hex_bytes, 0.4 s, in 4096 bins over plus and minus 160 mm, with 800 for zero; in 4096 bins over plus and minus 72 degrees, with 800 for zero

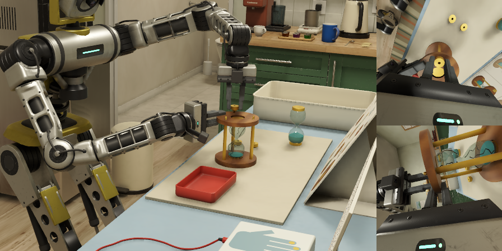R 111 512 1775, 79 0 62, 0 100 0, 12. L 153 483 1802, 0 100 0, 100 0 -2, 24. Base. Camera 1451, 1 29 96, 100 -3 0

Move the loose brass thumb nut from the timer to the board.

800800800800800800FFB80280A75980080080DFEF800800800
